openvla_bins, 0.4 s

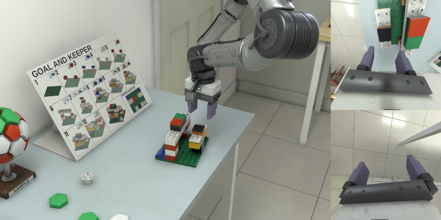R 212 -86 1756, 44 88 18, -20 29 -93, 94. L 111 0 1212, 1 86 51, -82 -28 50, 54. Base. Camera 1492, -1 -87 -50

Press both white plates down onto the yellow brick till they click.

128 128 128 128 128 128 255 126 131 123 128 175 155 147 128 128 128
